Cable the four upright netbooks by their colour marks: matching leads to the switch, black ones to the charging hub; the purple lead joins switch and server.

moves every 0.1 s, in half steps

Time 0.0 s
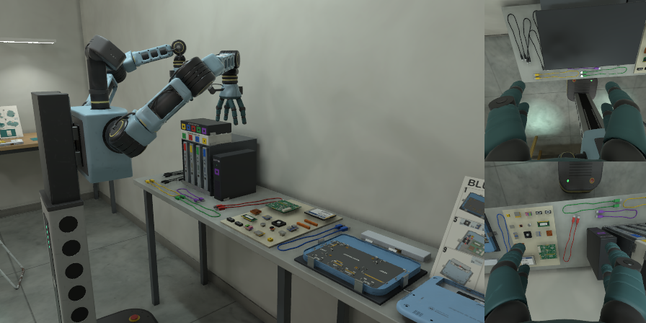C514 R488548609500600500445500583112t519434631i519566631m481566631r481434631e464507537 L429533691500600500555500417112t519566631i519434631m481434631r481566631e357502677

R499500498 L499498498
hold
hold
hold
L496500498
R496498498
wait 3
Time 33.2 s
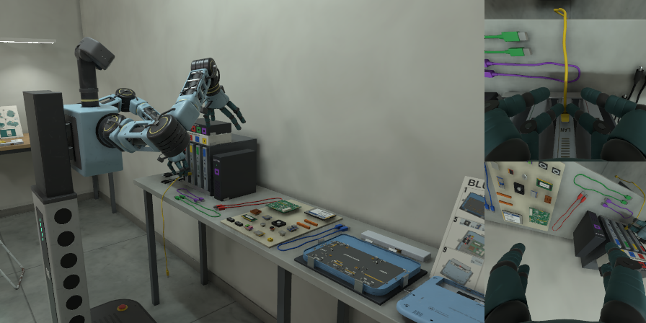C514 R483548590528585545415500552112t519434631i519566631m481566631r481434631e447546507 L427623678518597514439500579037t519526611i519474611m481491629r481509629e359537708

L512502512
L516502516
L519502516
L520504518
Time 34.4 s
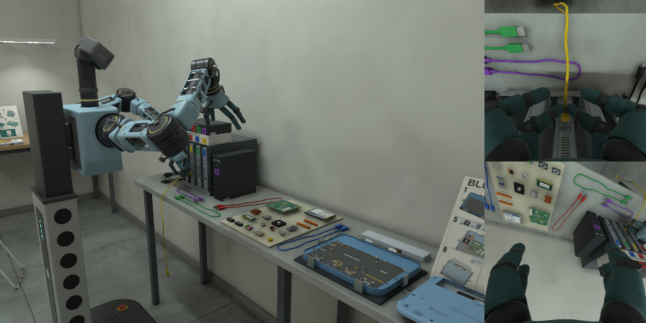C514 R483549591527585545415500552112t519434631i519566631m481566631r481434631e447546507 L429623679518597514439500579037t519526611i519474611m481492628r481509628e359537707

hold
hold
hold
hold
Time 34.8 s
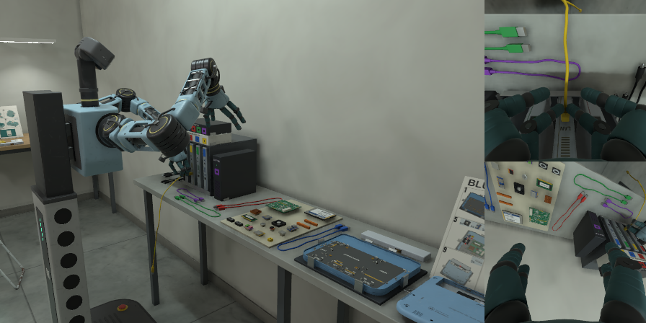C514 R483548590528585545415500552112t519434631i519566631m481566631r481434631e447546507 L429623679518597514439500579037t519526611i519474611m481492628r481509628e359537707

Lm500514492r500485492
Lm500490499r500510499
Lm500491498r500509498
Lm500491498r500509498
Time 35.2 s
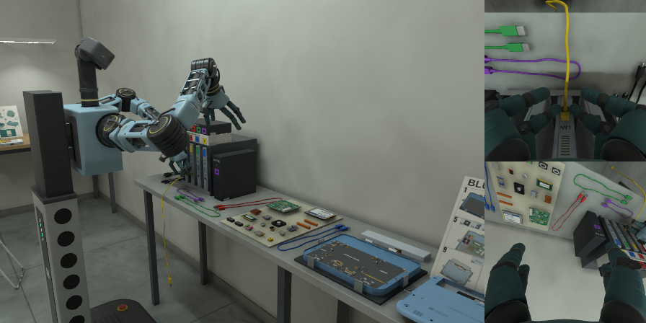C514 R483548591528585545415500552112t519434631i519566631m481566631r481434631e447546507 L429623679519597514439500579037t519526611i519474611m481485627r481515627e359537707

Lm500491500r500509500
Lm500496503r500504503
Lm500500504r500500504
hold
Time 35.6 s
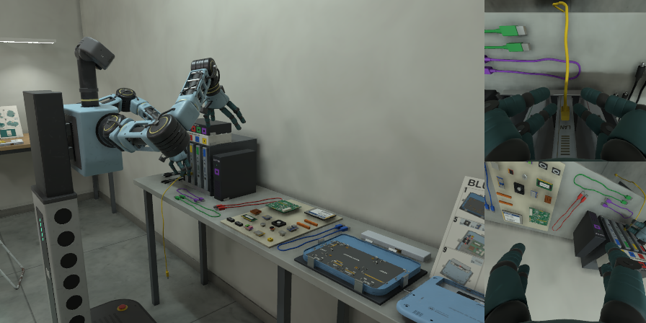C514 R483548590528585545415500552112t519434631i519566631m481566631r481434631e447546507 L429623679519597514439500579037t519526611i519474611m481480629r481520630e359537707

Lm500502502
hold
Lr500499501
hold
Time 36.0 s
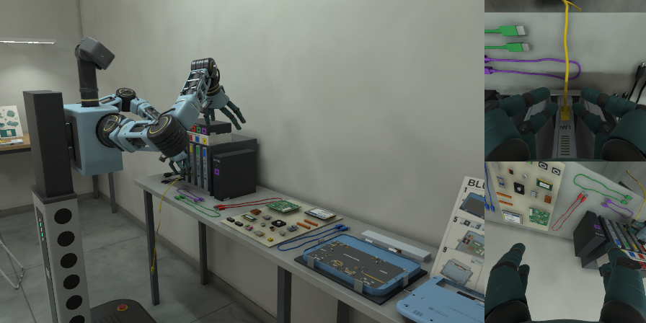C514 R483549590528585545415500552112t519434631i519566631m481566631r481434631e447546507 L429623679519597514439500579037t519526611i519474611m481482631r481519631e359537707

hold
hold
hold
hold
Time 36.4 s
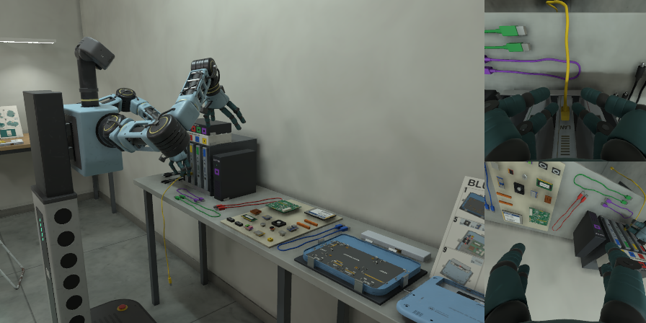C514 R483549590528585545415500552112t519434631i519566631m481566631r481434631e447546507 L429623679519597514439500579037t519526611i519474611m481482631r481518631e359537707

hold
hold
hold
hold
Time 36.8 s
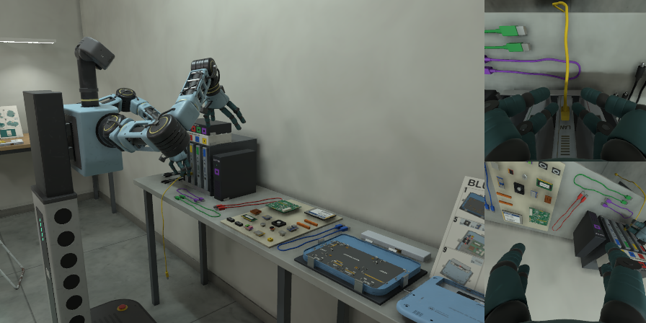C514 R483549590528585545415500552112t519434631i519566631m481566631r481434631e447546507 L429623679519597514439500579037t519526611i519474611m481482631r481518631e359537707

hold
hold
hold
hold
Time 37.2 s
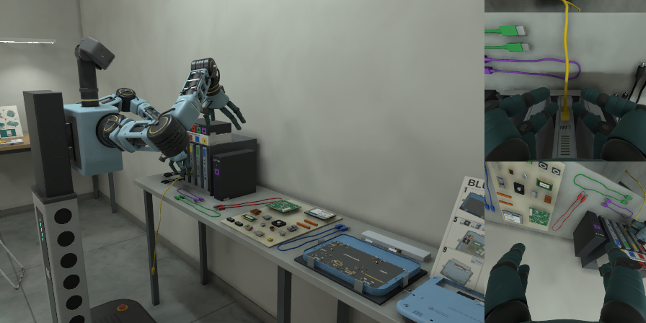C514 R483549590528585545415500552112t519434631i519566631m481566631r481434631e447546507 L429623679519597514439500579037t519526611i519474611m481482631r481518631e359537707

hold
hold
hold
hold
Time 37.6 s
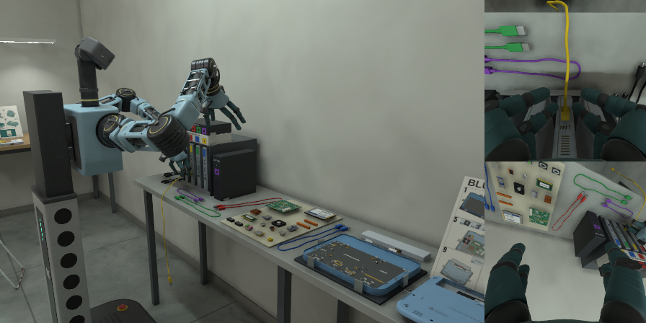C514 R483549590528585545415500552112t519434631i519566631m481566631r481434631e447546507 L429623679519597514439500579037t519526611i519474611m481482631r481518631e359537707

hold
hold
hold
hold
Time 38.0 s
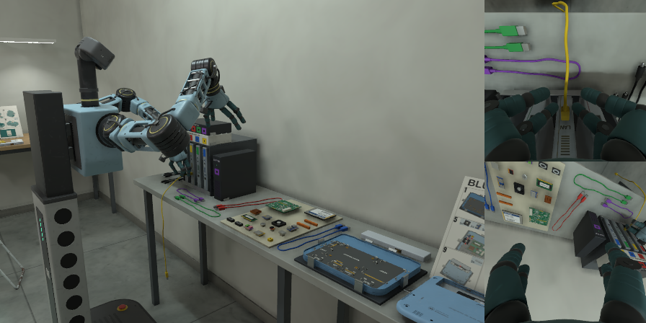C514 R483549590528585545415500552112t519434631i519566631m481566631r481434631e447546507 L429623679519597514439500579037t519526611i519474611m481482631r481518631e359537707

hold
hold
hold
hold
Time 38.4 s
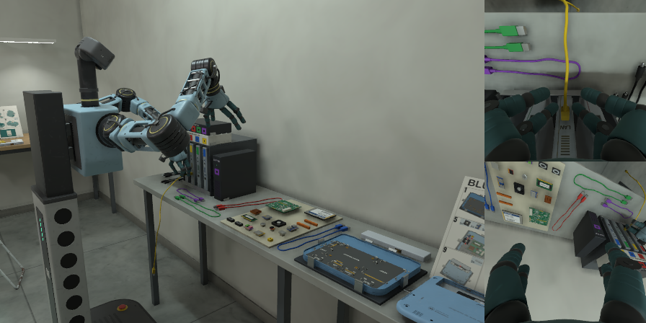C514 R483549590528585545415500552112t519434631i519566631m481566631r481434631e447546507 L429623679519597514439500579037t519526611i519474611m481482631r481518631e359537707

hold
hold
hold
hold
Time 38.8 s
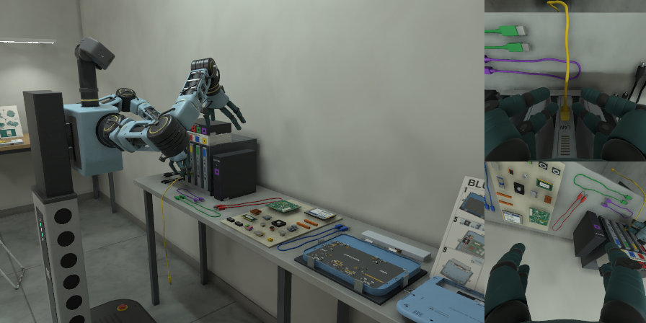C514 R483549590528585545415500552112t519434631i519566631m481566631r481434631e447546507 L429623679519597514439500579037t519526611i519474611m481482631r481518631e359537707

hold
hold
hold
hold
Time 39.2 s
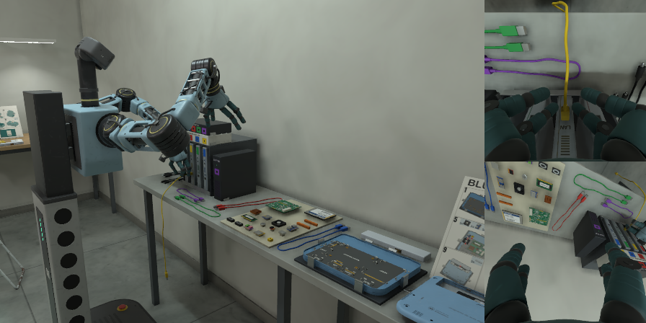C514 R483549590528585545415500552112t519434631i519566631m481566631r481434631e447546507 L429623679519597514439500579037t519526611i519474611m481482631r481518631e359537707

hold
hold
hold
hold
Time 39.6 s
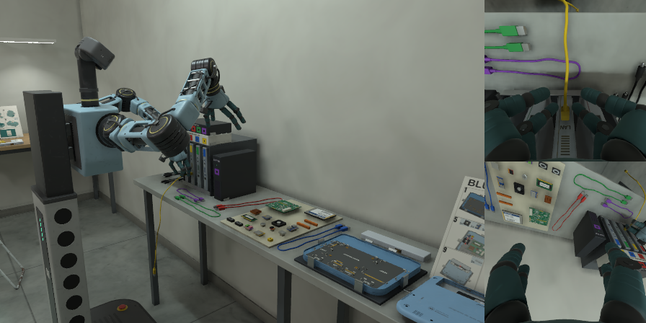C514 R483549590528585545415500552112t519434631i519566631m481566631r481434631e447546507 L429623679519597514439500579037t519526611i519474611m481482631r481518631e359537707

hold
hold
hold
hold
